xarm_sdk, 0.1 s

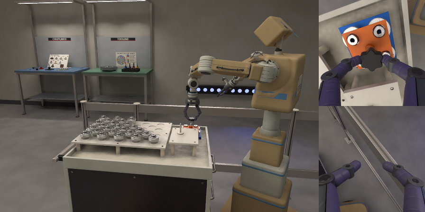R 480 -322 161, 66 -11 -74, -16 -99 0, 38, tips 0 -28 146, 0 27 147. L 444 254 120, 0 0 -100, -98 -21 0, 33, tips 0 24 145, 0 -25 146. Base. Camera -233 1586 623, 56 -79 -27, -82 -58 0
right.set_servo_cartesian([479.7, -322.4, 160.8, -179.9, -42.0, -9.4])
right.set_gripper_position(257)
right.move_thumb(0.0, -27.8, 145.5)
right.move_index(0.0, 26.9, 146.6)
left.set_servo_cartesian([443.9, 254.1, 119.6, 179.8, 0.1, -77.6])
left.set_gripper_position(220)
left.move_thumb(0.0, 24.5, 145.2)
left.move_index(0.0, -24.8, 146.0)
base.move(0.0, 0.0, 0.0)

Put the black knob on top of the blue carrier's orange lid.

right.set_servo_cartesian([479.6, -322.3, 160.9, -179.9, -42.0, -9.4])
right.set_gripper_position(255)
right.move_thumb(0.0, -27.7, 145.5)
right.move_index(0.0, 26.9, 146.5)
left.set_servo_cartesian([444.8, 254.7, 119.4, 179.8, 0.1, -77.6])
left.set_gripper_position(120)
left.move_thumb(0.0, 1.4, 135.7)
left.move_index(0.0, 9.4, 131.0)
